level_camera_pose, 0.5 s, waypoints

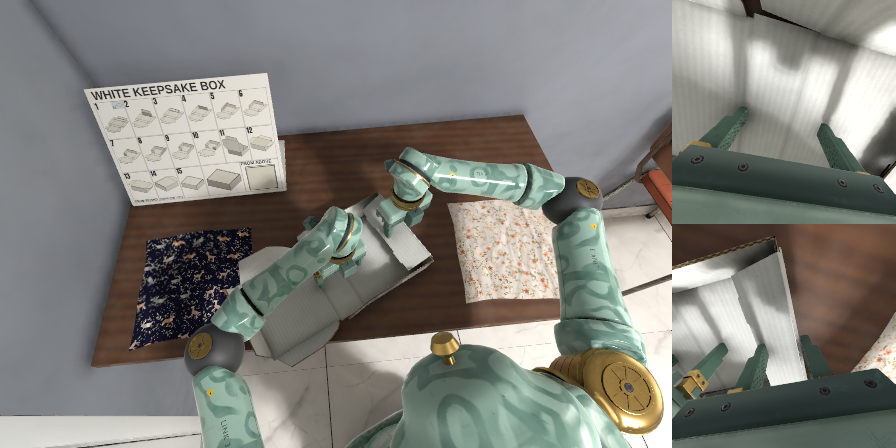R 130 702 392, -2 100 -1, 85 2 52, 45. L -10 749 300, -1 100 2, 85 0 53, 96. Base. Camera 764, -2 87 50, 100 2 0
R533675348498600499585502552045 L498687325499600502585500553096 B500500500

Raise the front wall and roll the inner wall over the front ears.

R533678348500600499585500552045 L497691325498600501585501553096
